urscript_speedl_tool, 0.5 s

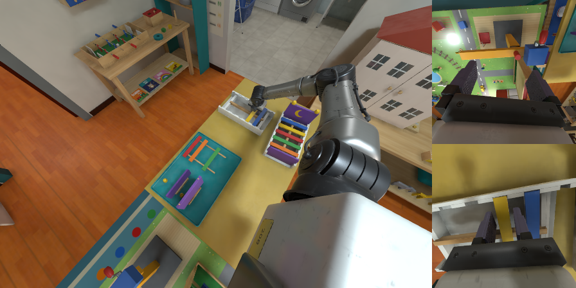R 259 733 602, 20 95 26, 80 -1 -59, 35. L -368 466 -279, -4 100 9, 76 -2 65, 94. Base. Head -57 64. Camera 795, 0 90 43, 100 0 0

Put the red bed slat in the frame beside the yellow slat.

speedl(in_tool([-0.002, -0.010, -0.058, 0.00, 0.00, 0.00]), a=5) # right
rq_move(160) # right
speedl(in_tool([0.000, 0.000, 0.000, 0.00, 0.00, 0.00]), a=5) # left
rq_move(0) # left
set_base([0.000, 0.000, 0.000])
set_head([0.00, 0.00])
